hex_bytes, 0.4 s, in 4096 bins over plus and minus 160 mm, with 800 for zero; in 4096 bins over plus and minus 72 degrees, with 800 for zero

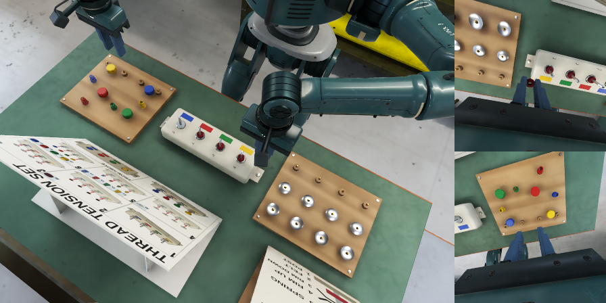R -264 557 553, 0 100 0, -85 0 52, 30. L 100 598 293, 1 100 1, -85 0 52, 15. Base. Camera 706, 2 90 44, 100 -3 0

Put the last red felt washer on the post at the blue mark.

800800800800800800BAC86ACB0801800800800EBE800800800
